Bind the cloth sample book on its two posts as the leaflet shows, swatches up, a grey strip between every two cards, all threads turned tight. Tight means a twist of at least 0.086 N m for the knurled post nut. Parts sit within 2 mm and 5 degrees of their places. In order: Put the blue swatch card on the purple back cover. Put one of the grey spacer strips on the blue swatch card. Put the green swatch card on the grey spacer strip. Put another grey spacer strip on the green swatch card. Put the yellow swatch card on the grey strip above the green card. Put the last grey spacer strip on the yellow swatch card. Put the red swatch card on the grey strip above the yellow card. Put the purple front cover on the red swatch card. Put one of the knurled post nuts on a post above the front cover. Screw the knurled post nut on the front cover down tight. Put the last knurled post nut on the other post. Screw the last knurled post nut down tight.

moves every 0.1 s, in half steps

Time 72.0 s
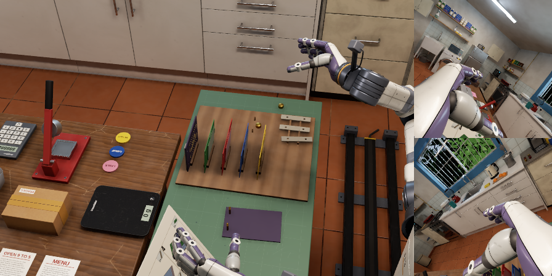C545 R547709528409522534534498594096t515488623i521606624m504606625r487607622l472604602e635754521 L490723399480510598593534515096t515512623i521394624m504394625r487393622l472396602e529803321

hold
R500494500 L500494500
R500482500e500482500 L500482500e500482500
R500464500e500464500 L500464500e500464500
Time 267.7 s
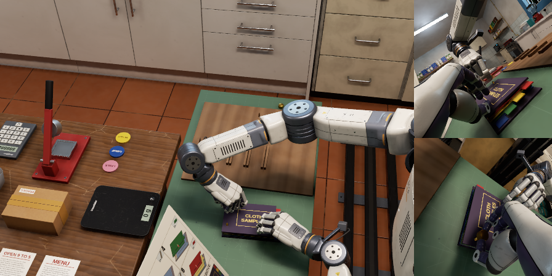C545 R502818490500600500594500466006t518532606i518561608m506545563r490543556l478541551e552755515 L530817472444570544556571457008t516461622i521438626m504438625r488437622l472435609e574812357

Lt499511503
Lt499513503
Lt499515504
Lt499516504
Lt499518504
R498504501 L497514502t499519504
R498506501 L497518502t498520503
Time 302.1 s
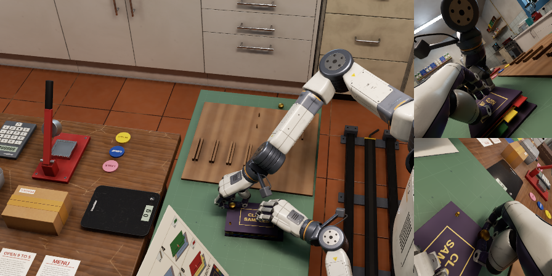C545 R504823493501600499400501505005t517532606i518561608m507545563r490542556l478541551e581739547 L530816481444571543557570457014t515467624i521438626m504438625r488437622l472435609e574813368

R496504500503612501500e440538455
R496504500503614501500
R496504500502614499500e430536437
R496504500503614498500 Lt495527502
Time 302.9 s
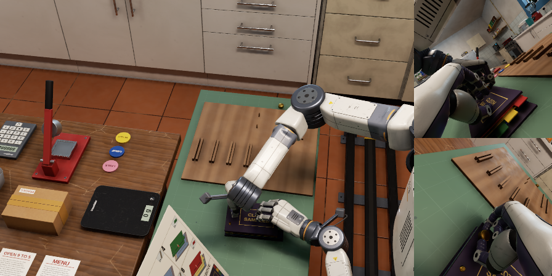C545 R505823492499600500490500599005t517532606i518561608m507545563r490542556l478541551e560753526 L529816481444571543556570457014t516467624i521438626m504438625r488437622l472435609e575812368

R497504502
hold
Lt494527501
hold
Rt501505498i501494497r500501500
R497502502t500502499i500498499r500501500
R497500502501498497500t500499500i500501500r500499500
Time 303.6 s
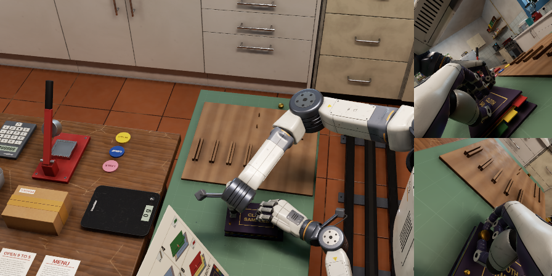C545 R505823492499600500504500600006t517532606i518561608m507545563r490543556l478541551e559754524 L529816481444571543556570457015t515467623i521438626m504438625r488437622l472435609e575812368

Rt500496501i500503500r500499500
R497500502499492498500t500494501i500504500 Lt494526503
R497500502499472498500e508484516
R498502504499446498500t500498499i499503500m500499502r500500502l500499501
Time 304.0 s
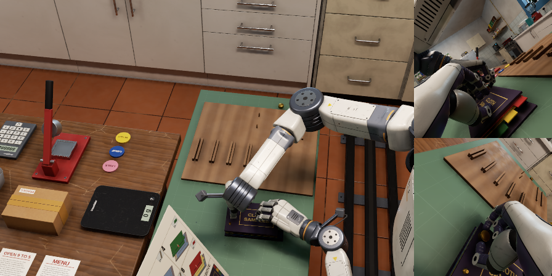C545 R504822492500600500500500600012t517528607i518565608m507545563r490542556l478541551e559753526 L529816481444571543556570457015t515468623i521438626m504438625r488437622l472435609e575812368

R496502505500418500500m500499506r500500504l500499503
R496504505500398500500m500500507r500499503l500499503e548468560
R496502505500390500500m500500506r500499506l501499505
R497502502499388498500m500500506l500500503e564462564
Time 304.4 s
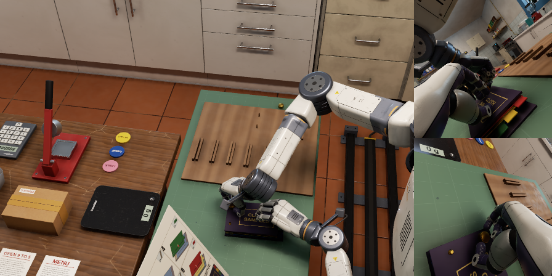C545 R504822493500600500435500576014t517527606i517567608m507544569r490541560l478540555e568747537 L530816481444571543557570457014t515467624i521438626m504438625r488437622l472435609e575812368

R497502502499386498500r500500504l500500503
R495502503500388500500r500500502l500500502e562464549 Lt495526502
R497504502498390501500m500500501r500500502
R496502500497396499500
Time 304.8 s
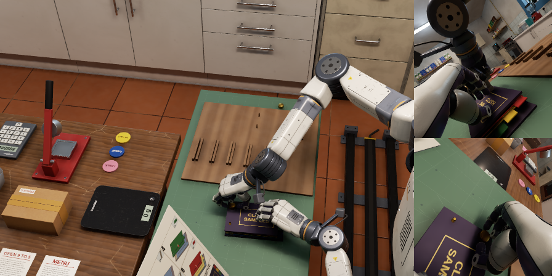C545 R504822493501600501401501516014t517527606i517567608m507544573r490540564l478540558e580740547 L530816481444571543556570457014t515467624i521438626m504438625r488437622l472435609e575812368

R494502501497422499500l500500501e511456510
R492500502498448501500
R494502501498460501500
R497502499497462499500l501499501
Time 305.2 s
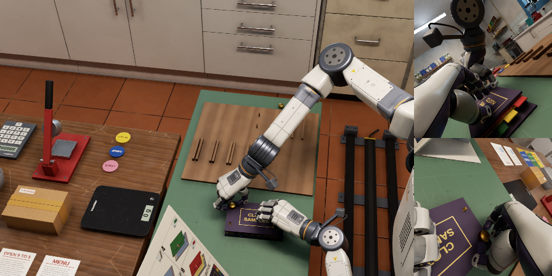C545 R504822493500600500407500462014t517527606i517567608m507544574r490540566l478540559e580732548 L529816481444571543557570457014t515467624i521438626m504438625r488437622l472435609e575812368

R497502502499464498500
R495502503500464500500e480474486
R494502501500464500500e496506498
R496504500500462500500
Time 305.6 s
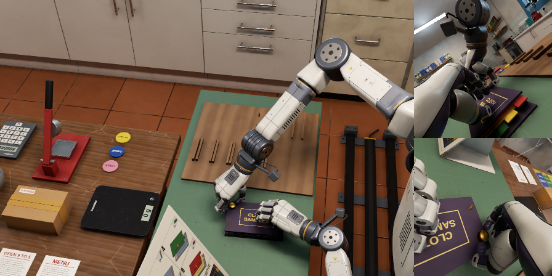C545 R503822493500600500420500440014t517527606i517567608m507544574r490540566l479539560e577727546 L529816481444571543557570457014t515467624i521438626m504438625r488437622l472435609e575813368

R497504499499460498500m500500501e521560511
R498502501499460498500e517564509
R498502501500460500500e511556503
R497504499500450500500e501558495
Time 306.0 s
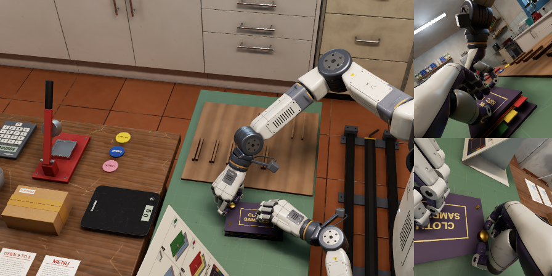C545 R503822492500600500440500420014t517527606i517567608m507544574r490540566l479539560e580739547 L530816481444571543556570457014t515467624i521438626m504438625r488437622l472435609e575812367

R496502500500426500500e483568480
R497504499499404498500
R497504499499392498500
R498502497500388500500
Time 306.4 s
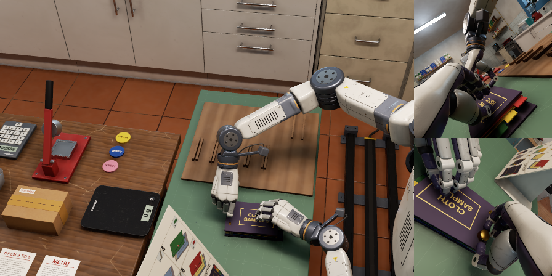C545 R503822492500600500497500400014t517527606i517567608m507544575r490540566l479539560e573750540 L530816481444571543557570457015t515467624i521438626m504438625r488437622l472435609e575812368

R498502497500386500500e417504424
R497502499502388499500
R497502499502386499500e422488414 Lt495525502
R497502499502394499500
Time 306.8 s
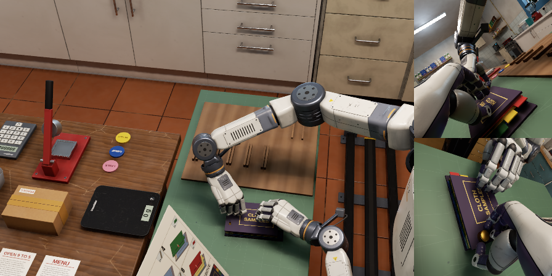C545 R504822492500600499569499428014t517527606i517567608m507544575r490540566l479539560e558750525 L529816481444571543557570457015t515467624i521438626m504438625r488437622l472435609e575812368

R497500502503414498500
R498502504504442500500e470488462
R498502504503470501500
R497502502
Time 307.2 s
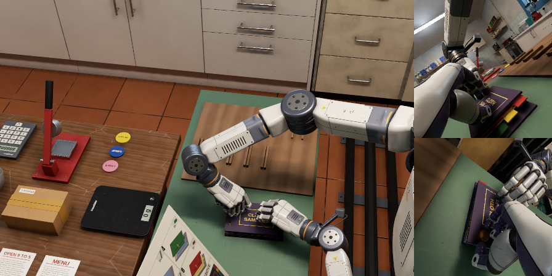C545 R504822491500600499594500465014t517527606i517567608m507544575r490540566l479539560e551748517 L529816481444571543557570457014t515467624i521438626m504438625r488437622l472435609e575812368

R495502503502498499500
hold
hold
Rt501502501i501497500
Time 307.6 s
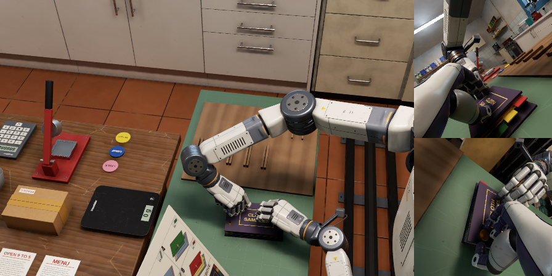C545 R504822492500600500594500466014t517527606i517567608m507544575r490540566l479539560e551748516 L529816481444571543557570457014t515467624i521438626m504438625r488437622l472435609e575812368

R498504501500502500500t501505500i501495500
R497504499500504500500i501495500 Lt496526502
R497504499500504500500i500495500
Rt500498500i500497500
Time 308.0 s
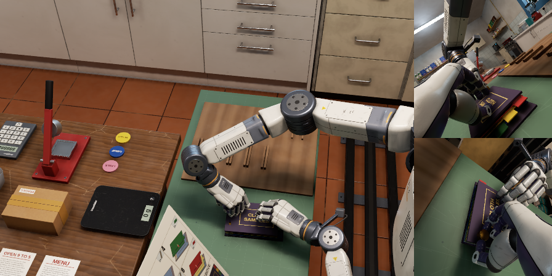C545 R504822491500600500593500464007t518530606i518562608m507544575r490540566l479539560e551748516 L529816481444571543557570457014t515467623i521438626m504438625r488437622l472435609e575812368

R497504502500506500500t500500499i500497498m500500499l500500499
R497504502500528500500t500504497i501494496m500500497r500500497l500500498
R495504503500554500500t501508496i502492495l501500497
R495502503500580500500t500507497m500500497r500500497e535504551
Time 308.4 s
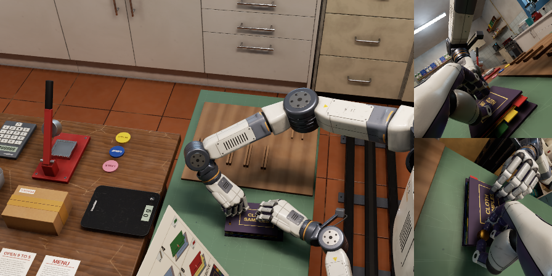C545 R503823491500600501581500441006t518531605i518561607m507544572r490540563l479539557e553749520 L529816481444571543557570457014t516467623i521438626m504438625r488437622l472435609e575812368

R495502503500600500500t501508497i502490496m500500497r500500497l501501497 Lt495526502
R496502505498608501500m500500497e567500581
R496504505498610501500m500500497r500500497l500500498
R498504504498612501500t500507497m500500497r500500497l500500498e581492577
